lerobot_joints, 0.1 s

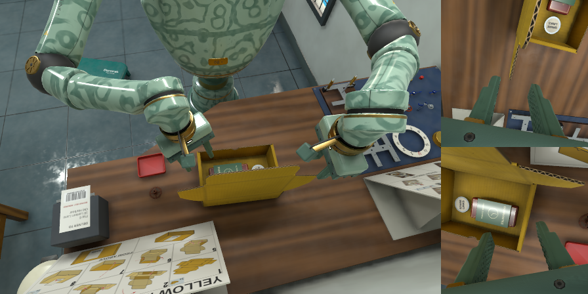R joints 65 30 -64 104 101 -109 76, 468 -86 198, 14 22 -97, 41 -90 -14, 53. L joints 74 26 -58 80 121 -140 10, 535 179 251, -1 1 -100, -100 -2 1, 36. Torso joints 431. Base. Camera 709 -74 757, -43 7 -90, 12 99 2
{"right_j1.pos": 64.6, "right_j2.pos": 30.1, "right_j3.pos": -64.4, "right_j4.pos": 103.7, "right_j5.pos": 100.7, "right_j6.pos": -109.1, "right_j7.pos": 76.2, "right_grip.pos": 48, "left_j1.pos": 74.0, "left_j2.pos": 25.9, "left_j3.pos": -58.2, "left_j4.pos": 79.7, "left_j5.pos": 121.5, "left_j6.pos": -139.8, "left_j7.pos": 10.1, "left_grip.pos": 33, "t1.pos": 430.9, "forward.pos": 0.0, "left.pos": 0.0, "turn_left.pos": 0.0}

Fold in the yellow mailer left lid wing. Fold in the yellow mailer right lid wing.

{"right_j1.pos": 55.2, "right_j2.pos": 37.5, "right_j3.pos": -51.9, "right_j4.pos": 106.1, "right_j5.pos": 100.1, "right_j6.pos": -98.4, "right_j7.pos": 40.1, "right_grip.pos": 44, "left_j1.pos": 74.1, "left_j2.pos": 25.9, "left_j3.pos": -58.3, "left_j4.pos": 79.7, "left_j5.pos": 121.5, "left_j6.pos": -139.8, "left_j7.pos": 10.2, "left_grip.pos": 33, "t1.pos": 430.4, "forward.pos": 0.0, "left.pos": -0.1, "turn_left.pos": 0.0}
